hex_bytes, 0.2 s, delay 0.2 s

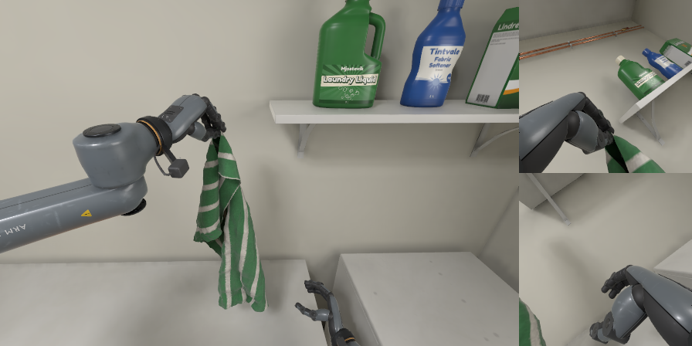R 145 667 477, -81 16 57, 53 -22 82, 56, tips 17 10 123, 27 83 125, 6 83 125, -16 84 121. L -90 128 483, 39 53 75, -26 85 -46, 0, tips 15 -40 123, 24 -49 125, 6 -48 124, -13 -47 121. Base. Head 7 26. Camera 1621, 0 44 90, 100 0 0

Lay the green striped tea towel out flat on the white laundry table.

7F680580A80480B812689800800800800800800800800800800800800800800800800800800FFF800800800800800800800800800800800800800800800800800
